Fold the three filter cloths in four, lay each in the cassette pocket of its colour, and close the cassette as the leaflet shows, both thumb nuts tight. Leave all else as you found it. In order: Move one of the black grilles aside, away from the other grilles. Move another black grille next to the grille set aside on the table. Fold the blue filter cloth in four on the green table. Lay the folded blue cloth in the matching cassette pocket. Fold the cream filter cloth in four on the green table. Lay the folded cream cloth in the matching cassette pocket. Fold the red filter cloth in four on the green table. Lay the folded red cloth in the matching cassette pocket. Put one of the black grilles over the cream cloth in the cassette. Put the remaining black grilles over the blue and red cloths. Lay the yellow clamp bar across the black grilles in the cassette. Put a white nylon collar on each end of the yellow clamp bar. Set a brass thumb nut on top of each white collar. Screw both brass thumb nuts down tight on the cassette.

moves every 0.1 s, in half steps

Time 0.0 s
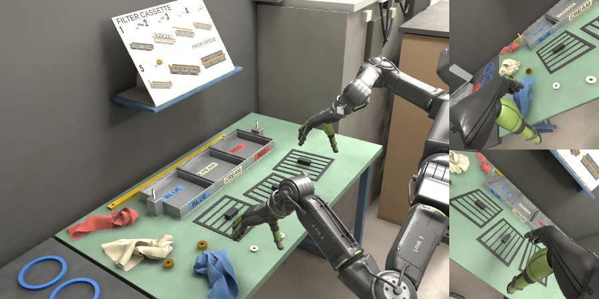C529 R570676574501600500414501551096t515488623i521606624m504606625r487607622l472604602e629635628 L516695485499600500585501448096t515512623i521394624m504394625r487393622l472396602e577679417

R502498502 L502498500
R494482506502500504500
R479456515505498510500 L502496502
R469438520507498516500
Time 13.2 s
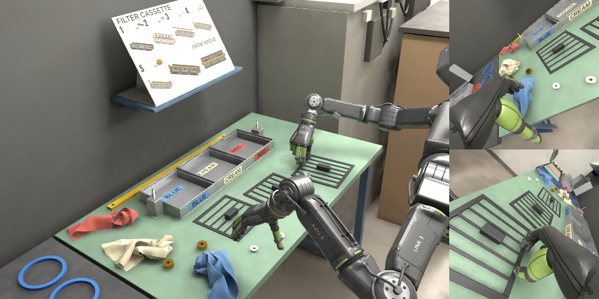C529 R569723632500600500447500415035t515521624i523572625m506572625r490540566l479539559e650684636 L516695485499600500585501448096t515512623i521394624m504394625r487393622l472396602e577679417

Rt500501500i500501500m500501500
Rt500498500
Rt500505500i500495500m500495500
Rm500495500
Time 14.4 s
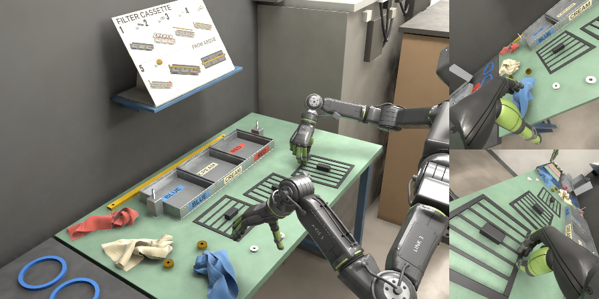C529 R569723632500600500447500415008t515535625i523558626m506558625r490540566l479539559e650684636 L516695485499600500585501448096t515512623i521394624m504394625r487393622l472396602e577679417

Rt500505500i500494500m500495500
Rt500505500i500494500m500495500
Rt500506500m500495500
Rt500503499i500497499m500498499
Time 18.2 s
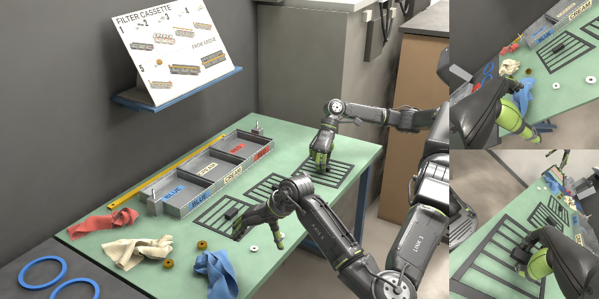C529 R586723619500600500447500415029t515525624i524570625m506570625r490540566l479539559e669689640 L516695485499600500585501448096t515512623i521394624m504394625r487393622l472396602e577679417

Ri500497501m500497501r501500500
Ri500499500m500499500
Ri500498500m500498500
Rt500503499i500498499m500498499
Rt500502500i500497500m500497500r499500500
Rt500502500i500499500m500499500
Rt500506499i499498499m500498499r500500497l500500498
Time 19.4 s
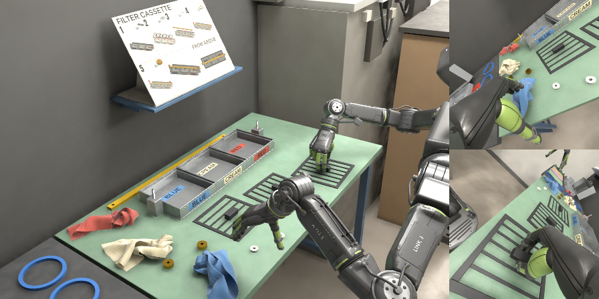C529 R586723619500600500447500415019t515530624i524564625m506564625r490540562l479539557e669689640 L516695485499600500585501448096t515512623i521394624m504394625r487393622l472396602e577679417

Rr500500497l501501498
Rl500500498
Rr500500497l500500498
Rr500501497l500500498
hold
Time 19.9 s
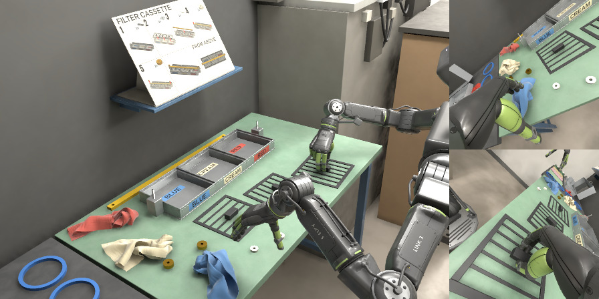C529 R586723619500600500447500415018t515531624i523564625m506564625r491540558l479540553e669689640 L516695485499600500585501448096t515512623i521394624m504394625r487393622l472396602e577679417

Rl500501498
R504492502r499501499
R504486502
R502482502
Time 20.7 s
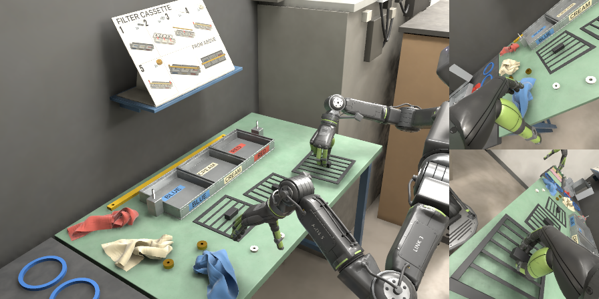C529 R586718620500600500447500415018t516531624i523564625m506564625r490542556l478542551e669688640 L516695485499600500585501448096t515512623i521394624m504394625r487393622l472396602e577679417

R535494546
R542498557500504500500
R542500559
R542498557500502498500
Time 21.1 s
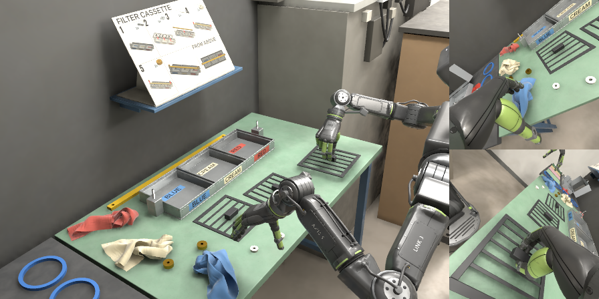C529 R593718629500600500445500417018t516531624i523564625m506564625r490542556l478542551e677685642 L516695485499600500585501448096t515512623i521394624m504394625r487393622l472396602e577679417

R542498557500502498500
R542498555500504500500
R542496555
R542496557502502500500
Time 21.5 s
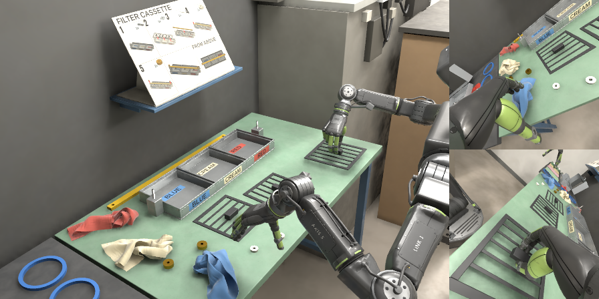C529 R603718643500600500443500418018t516531624i523564625m506564625r490542556l478542551e683682643 L516695485499600500585501448096t515512623i521394624m504394625r487393622l472396602e577679417

R540498557502502500500
R540498555500504500500
R542498557
R542496557500502500500
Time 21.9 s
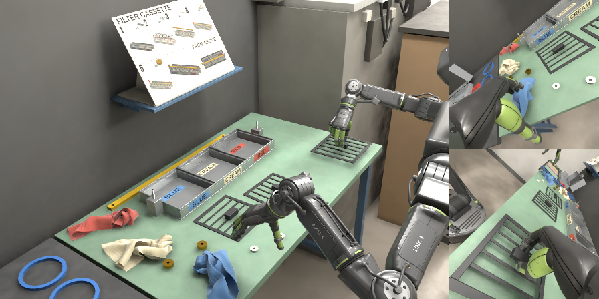C529 R612718656500600500441500419018t516531624i523564625m506564625r490542556l478542551e688680644 L516695485499600500585501448096t515512623i521394624m504394625r487393622l472396602e577679417

R540496551500502500500t499507498i500497499m500496498r500501500
R524498530
R509498509
R500496500
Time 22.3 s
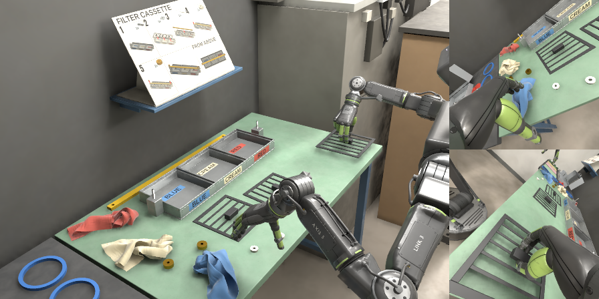C529 R617718663500600499440499420018t515531624i523564625m506564625r490543556l478542551e689678644 L516694486499600500585501448096t515512623i521394624m504394625r487393622l472396602e577679417

hold
hold
hold
Rt501507499
R502498498
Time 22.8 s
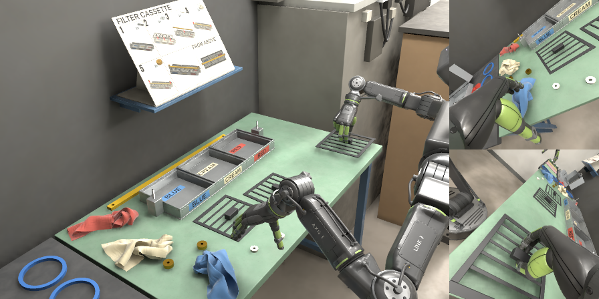C529 R617718663500600500440500420018t515530624i524564625m506564625r490543556l478542551e689678644 L516695485499600500585501448096t515512623i521394624m504394625r487393622l472396602e577679417

hold
hold
hold
R500504498
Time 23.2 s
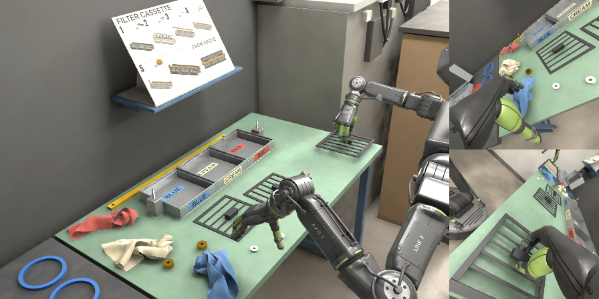C529 R617718663500600500440500420018t515530624i524564625m506564625r490543556l478542551e689678644 L516695485499600500585501448096t515512623i521394624m504394625r487393622l472396602e577679417

R502510496
R502514494
R502512494e506498500
R502510496
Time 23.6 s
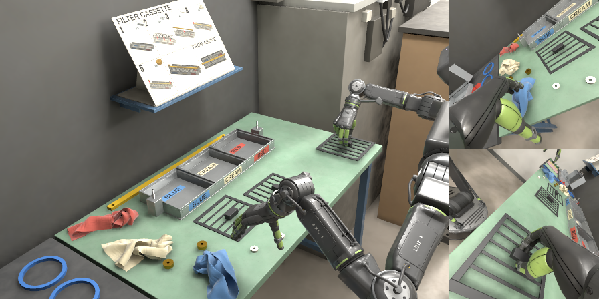C529 R617722662500600500440500420018t515530624i524564625m506564625r490543556l478542551e690679644 L516694485499600500585501448096t515512623i521394624m504394625r487393622l472396602e577679417

R502506498
R502504498
R500504498t501505498m500497499
Rt500502500i500499500m500499500
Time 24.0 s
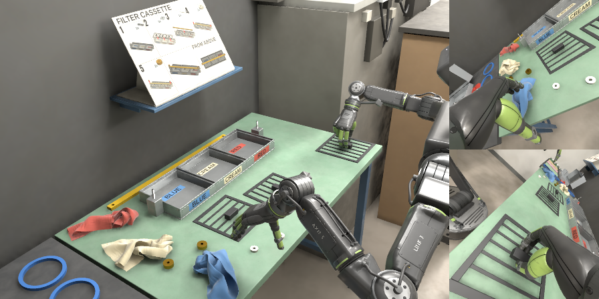C529 R617723662500600500440500420019t515530624i524564625m507564625r490543556l478542551e690679644 L516695485499600500585501448096t515512623i521394624m504394625r487393622l472396602e577679417

R502498500t500499500i500501500m500501500
Rt500497500i500504500m500503500
Rt500495500i500505500m500505500
Rt500490500i500509500m500510500r500498503l500498504
Ri500507500m500508500l500499503
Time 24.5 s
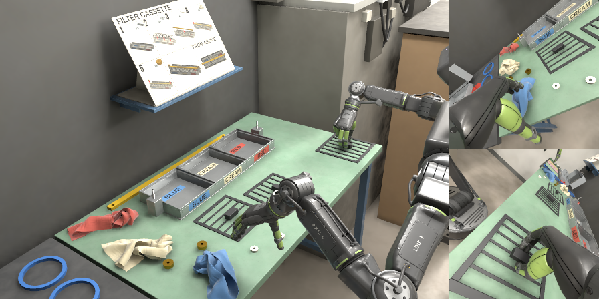C529 R617723662500600500440500420030t515525624i524570625m507570625r490543557l478541551e690679644 L516695485499600500585501448096t515512623i521394624m504394625r487393622l472396602e577679417

Rr500498507l501498506
Rt500498500r500500504l501499503
Rr500500503l500500502
Rr500500502l500500502
hold
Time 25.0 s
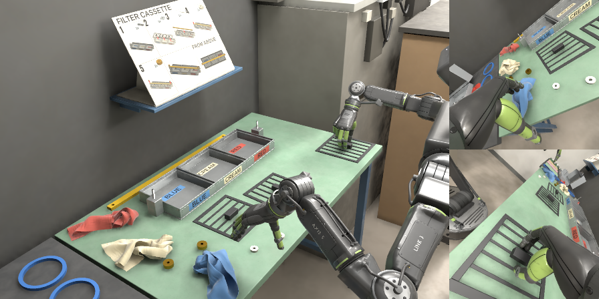C529 R617723662500600500440500420040t515519624i524574625m507575625r490541563l478540557e690679644 L516695485499600500585501448096t515512623i521394624m504394625r487393622l472396602e577679417

Rr500500502
Rr500500502l500500502
hold
R500496498r500499501
R500478496
R498460496t500499500i500501500m500501500l501500500
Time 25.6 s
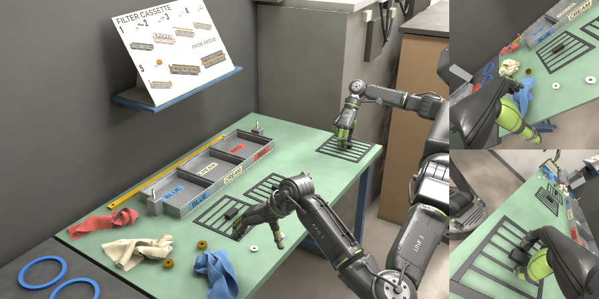C529 R617721662500600500440500420040t515519624i524574625m507575625r490540566l478539560e690679644 L516695485499600500585501448096t515512623i521394624m504394625r487393622l472396602e577679417

R496450496
R491452491
R474470470500502500500
R453488449
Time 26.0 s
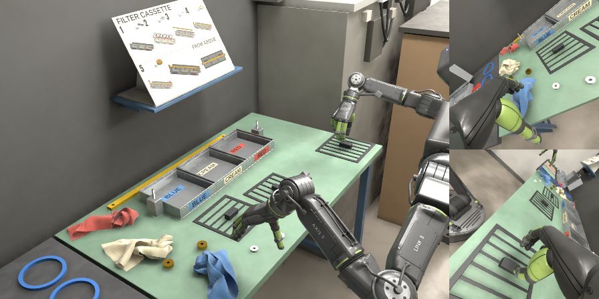C529 R612713658500600500440500420042t515518624i524575625m507576625r490540566l479539559e688677645 L516694485499600500585501448096t515512623i521394624m504394625r487393622l472396602e577679417

R444498440
R444498438500502500500
R444496438
R444496438
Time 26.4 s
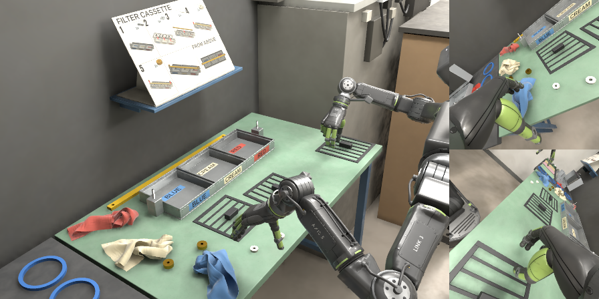C529 R599712644500600500439500421042t515518624i524575625m507576625r490540566l479539559e681681644 L516695485499600500585501448096t515512623i521394624m504394625r487393622l472396602e577679417

R444498438
R444498438500502500500e455508493
R444496438
R444496440500502502500
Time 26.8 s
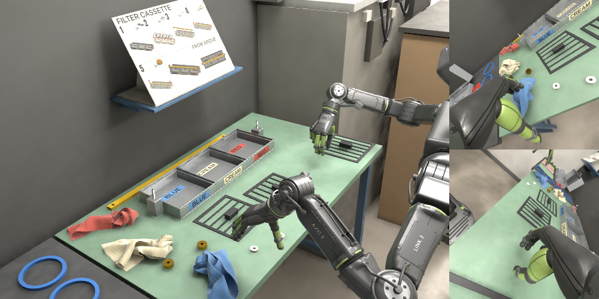C529 R588712633501600500438501421042t515518624i524575625m507576625r490540566l479539559e671683643 L516695485499600500585501448096t515512623i521394624m504394625r487393622l472396602e577679417

R444498440
R444498438
R444496438500502500500
R444496440
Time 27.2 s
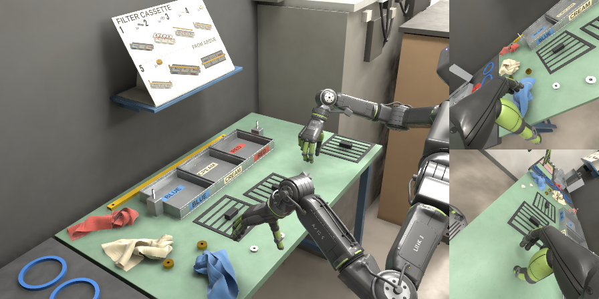C529 R574712618501600500437501422042t515518624i524575625m507576625r490540566l479539559e659685639 L516695485499600500585501448096t515512623i521394624m504394625r487393622l472396602e577679417

R444496440500502502500
R446498439
R446496439
R446496439500502500500
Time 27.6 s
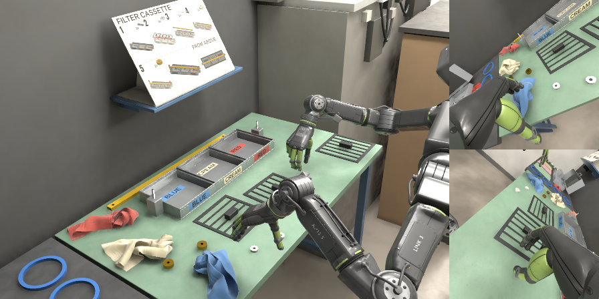C529 R561712604501600500437501422042t515518624i524575625m507576625r490540566l479539559e646686633 L516695485499600500585501448096t515512623i521394624m504394625r487393622l472396602e577679417

R444496440
R444500440500502502500t500501500i500501500
R446504447i500500501m500499500
R451512453i500501500m499500500
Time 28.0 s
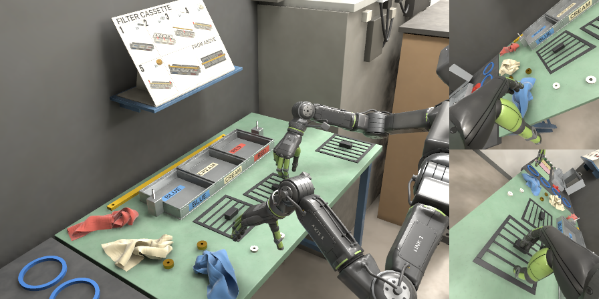C529 R548713592501600500436501423041t515519624i524576626m507575625r490540566l479539559e633685625 L516695485500600500585501448096t515512623i521394624m504394625r487393622l472396602e577679417

R451514457t500505500i500498500m500498500r500500499l500500499
R453514459500502502500t500501500m500499500r499500500l500499500
R472508476t500499500i500499500
R493500492r500500501l500500501
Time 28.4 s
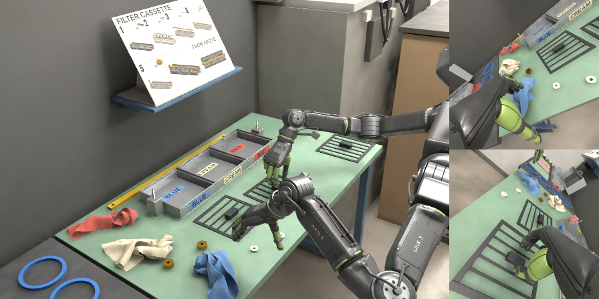C529 R540715585500600500435501424039t515520624i524574625m506574625r490540566l479539559e625684618 L516695485500600501585501448096t515512623i521394624m504394625r487393622l472396602e577679417

hold
hold
hold
hold
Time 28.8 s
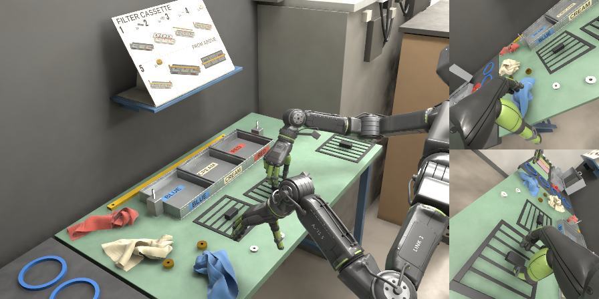C529 R540715585500600500435500424040t515519624i524574625m506574625r490540566l479539560e625684618 L516695485499600500585501448096t515512623i521394624m504394625r487393622l472396602e577679417

R502508500t500503500i500499500m500499500l500500499
R502518500t500507499i500497500m500497500r500500497l500500497
R502524502t500503500i500499500m500499500r500500499l500500499
R502524502t500506499i500497499m500497499r500501498l500500499
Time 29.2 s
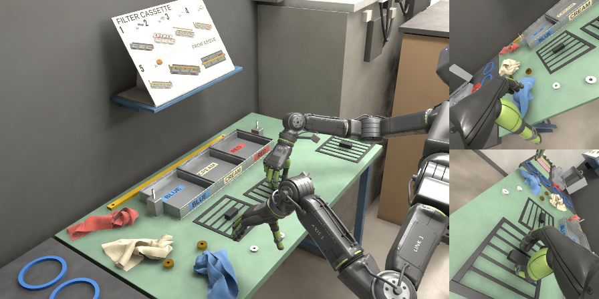C529 R540719585500600500435500424034t515524624i524572625m506572625r490540565l478539558e626686617 L516695485499600500585501448096t515512623i521394624m504394625r487393622l472396602e577679417

R502522502t500501500i500499500m500499500r500500501l500500501e500504500
R502520502t500504499i500497500m500498500r500501500l501500500
R502510502t500497501i500500501m500500501r500500502l501500501
R502502500
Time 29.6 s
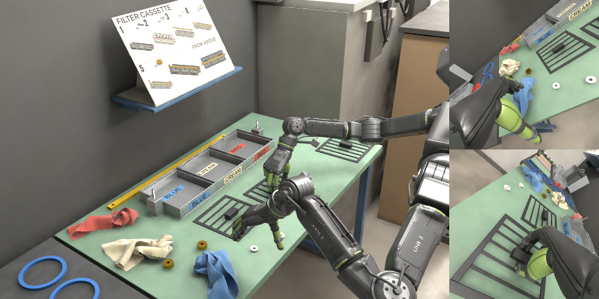C529 R540723585500600500435500424031t515525624i524571625m506571625r490540565l479539559e626687617 L516695485500600500585501448096t515512623i521394624m504394625r487393622l472396602e577679417

Rl500500501
Rt500503500i500498500m500499500
Rt501508498i500495499m500496499r500500498l500500498
Rt500502500i500498500m500499500r499500500l501500500
Rt500505499i500497499m500497499r500500499l500500499
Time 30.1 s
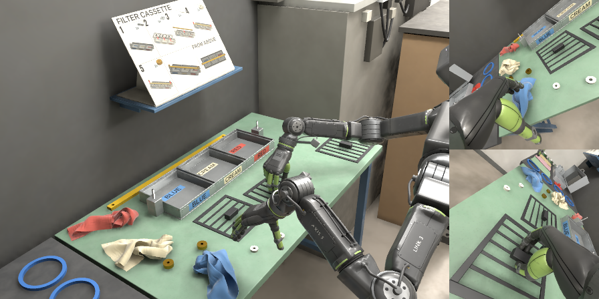C529 R540723585500600500435500424024t515528624i524567625m506568625r490540565l479539559e626687617 L516695485499600500585501448096t515512623i521394624m504394625r487393622l472396602e577679417

Rt500499500i499500500m500500501r500500501l500500501
Rt500504499i500497499m500497499r500500499l500500499
Rt500506499i500497500m500497499r500500497l501500497
hold
Rt500504499r500500497
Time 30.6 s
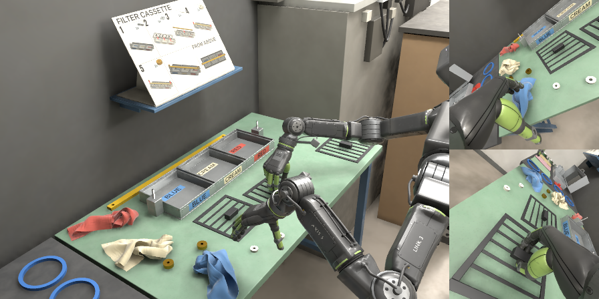C529 R540723585500600500435500424020t515531623i524566625m506566624r490540562l479539556e626687617 L516695485499600500585501448096t515512623i521394624m504394625r487393622l472396602e577679417

Ri500498499r500500497l500500498
Rt500504499i499496499m500497500l500500498
Rr500500497l500501498
Rr500501497l500501498
Rt501505499l500501498
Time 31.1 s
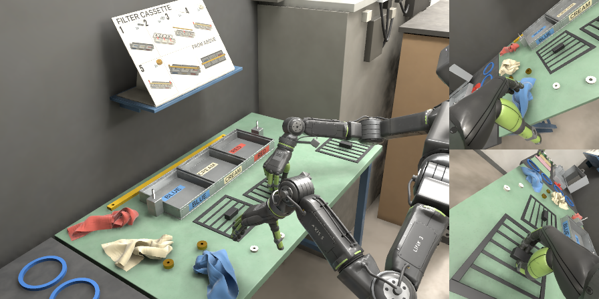C529 R540723585500600500435500424019t515531623i523565625m506565625r490541558l479540553e626687617 L516695485499600500585501448096t515512623i521394624m504394625r487393622l472396602e577679417

Rr500501498l500501498
Rt501506499
Rr499501499l500501499
hold
hold
R504498502i500496499m500497499r500501499
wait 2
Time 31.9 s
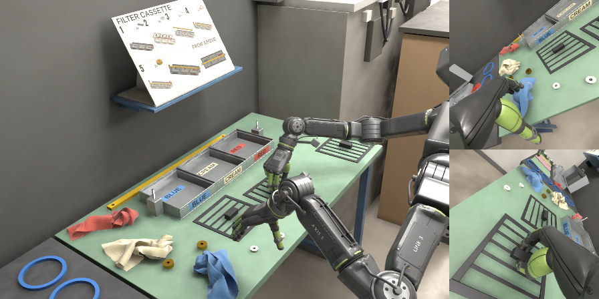C529 R540723586500600500435500424019t515531624i524565625m507565625r490542556l478542551e626687618 L516695485499600500585501448096t515512623i521394624m504394625r487393622l472396602e577679417

hold
R504488502
R504478504
R504472506
R504472506
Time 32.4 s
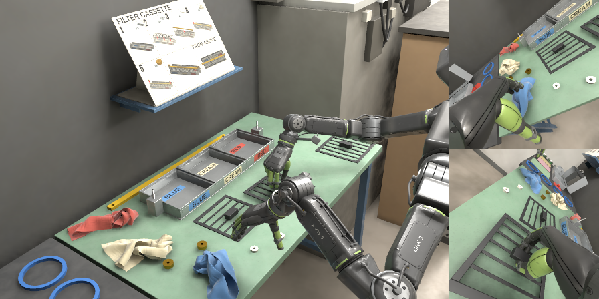C529 R540721586500600500435500424019t516531624i524564625m507565625r490542556l478542551e626686618 L516695485500600500585501448096t515512623i521394624m504394625r487393622l472396602e577679417

R504474506
R507476510500502500500
R518480529500512500500
R529484550500524500500
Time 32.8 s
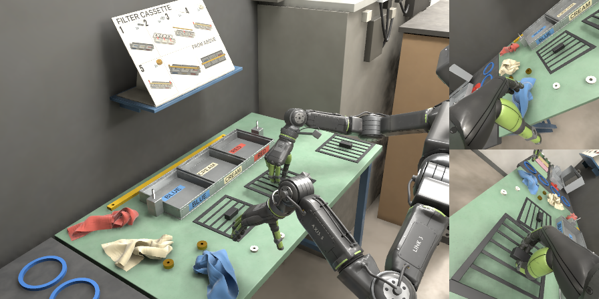C529 R542715589500600501432500426019t515531624i524564625m507565625r490542556l478542551e628685621 L516695485500600501585501448096t515512623i521394624m504394625r487393622l472396602e577679417

R536486560498530500500
R536486562498530500500
R536486562500530500500
R534488560500530500500
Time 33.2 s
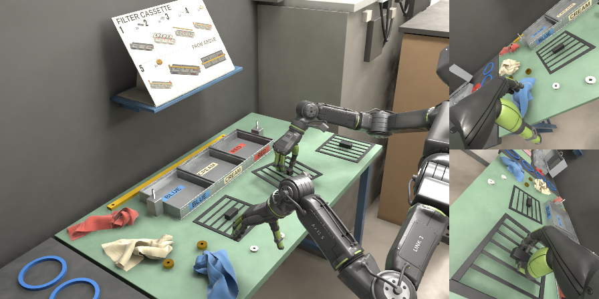C529 R549713602500600500418500443019t516531624i524564625m507565625r490542556l478542551e639686629 L516695485499600500585501448096t515512623i521394624m504394625r487393622l472396602e577679417

R534486560500530500500
R536486560500530500500
R536488562500530500500
R534488562500530500500
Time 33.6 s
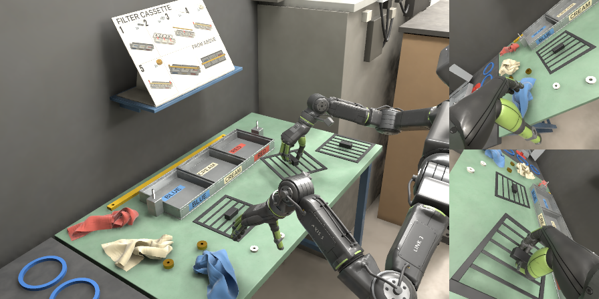C529 R557711615500600500407500464019t516531624i524564625m507565625r490542556l478542551e649686635 L516695485500600501585501448096t515512623i521394624m504394625r487393622l472396602e577679417

R534486560500530500500e542488523
R536486560500530500500
R536486562500530500500
R534488562500530498500
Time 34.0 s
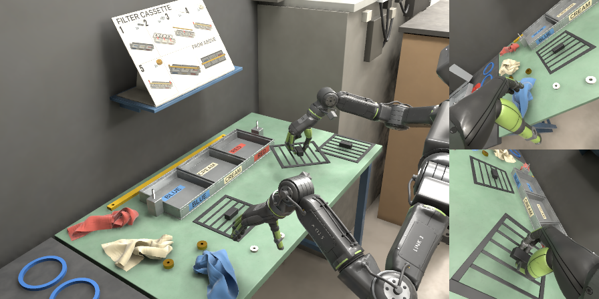C529 R564708629500600500401500486019t516531624i524564625m507565625r490542556l478542551e659684640 L516695485499600500585501448096t515512623i521394624m504394625r487393622l472396602e577679417

R527492568500528498500
R519498573500526500500
R517500577502526500500
R517498577502526500500
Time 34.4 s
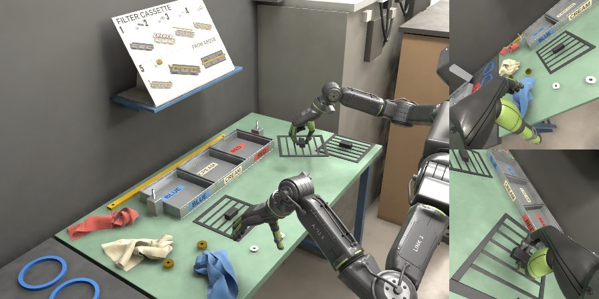C529 R568708644500600500400500507019t516531624i524564625m507565625r490542556l478542551e664683642 L516695485500600500585501448096t515512623i521394624m504394625r487393622l472396602e577679417

R517498577500526500500
R517498577500528500500
R517498577500528500500
R515498575502526502500
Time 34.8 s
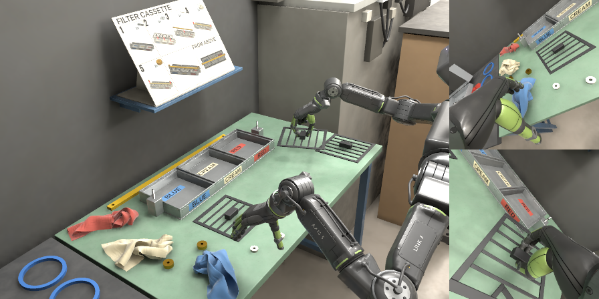C529 R572708661501600499404501527019t516531624i524564625m507565625r490542556l478542551e666681643 L516695485499600500585501448096t515512623i521394624m504394625r487393622l472396602e577679417

R515500575502526502500
R517500577502526500500
R517498577500526500500
R515498575500528500500
